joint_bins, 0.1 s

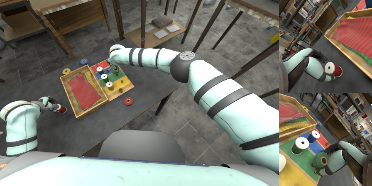R joints 91 1 -88 50 76 -50 57, 551 189 75, 0 -1 -100, 78 62 -1, 45, tips 13 6 105, 18 63 105, 4 63 105. L joints -18 23 28 134 48 -99 59, 294 468 63, 0 0 -100, -79 -62 0, 48, tips 12 -8 105, 18 -69 105, 3 -69 105. Torso joints 220. Base. Camera 141 6 582, 44 3 -90, 5 -100 -1

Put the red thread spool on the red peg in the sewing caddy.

126 126 128 125 127 130 126 94 128 128 128 128 128 128 128 128 128 127 127 126 126 124 133 126 154 128 128 128 128 128 128 128 128 128 128 128 128 128
